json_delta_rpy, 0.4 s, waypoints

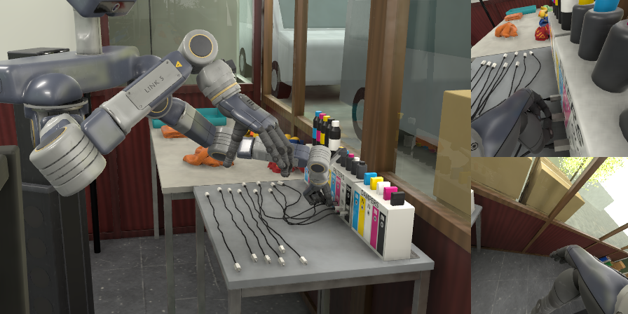R 522 -211 395, 0 0 -100, 100 0 0, 96, tips 15 -12 123, 21 106 124, 4 106 125, -13 107 122, -28 104 102. L 549 559 32, 42 19 -89, 69 -71 17, 0, tips 13 -41 106, 19 -55 108, 7 -45 63, -10 -43 56, -22 -42 51. Base. Camera 796 -1156 692, -31 91 -28, 95 32 0

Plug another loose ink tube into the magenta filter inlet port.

{"right": {"position": {"x": -1.4, "y": -0.6, "z": 0.3}, "rotation": {"roll": 0.0, "pitch": -0.1, "yaw": 0.0}}, "left": {"position": {"x": -1.8, "y": -2.4, "z": 4.9}, "rotation": {"roll": 0.2, "pitch": -0.2, "yaw": -0.6}, "grip": 0.07, "thumb": {"thumb_x": 4.5, "thumb_y": 11.3, "thumb_z": 0.4}, "index": {"index_x": -0.8, "index_y": -8.8, "index_z": -1.1}, "middle": {"middle_x": 0.0, "middle_y": 1.7, "middle_z": 11.0}, "ring": {"ring_x": 0.1, "ring_y": 1.9, "ring_z": 6.7}, "little": {"little_x": 1.1, "little_y": 2.2, "little_z": 7.2}}}
